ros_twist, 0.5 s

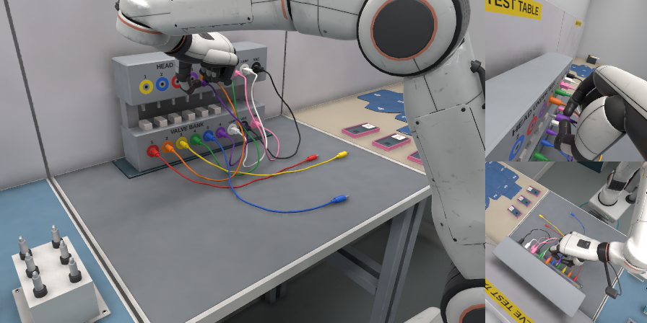R 732 93 1059, 45 -18 -87, 15 -95 28, 0, tips 25 51 155, 26 79 157, 9 64 90, -15 61 80, -32 59 73. Base. Camera -83 460 1312, 77 -45 -45, -50 -87 1

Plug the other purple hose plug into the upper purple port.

twist: {linear: {x: 0.019, y: 0.001, z: -0.001}, angular: {x: 0.02, y: -0.11, z: -0.06}}
gripper: {position: 0.000}
thumb: {thumb_x: 0.000, thumb_y: 0.000, thumb_z: 0.000}
index: {index_x: 0.000, index_y: 0.000, index_z: 0.000}
middle: {middle_x: 0.000, middle_y: 0.000, middle_z: 0.000}
ring: {ring_x: 0.000, ring_y: 0.000, ring_z: 0.000}
little: {little_x: 0.000, little_y: 0.000, little_z: 0.000}
cmd_vel: {linear: {x: 0.000, y: 0.000}, angular: {z: 0.000}}
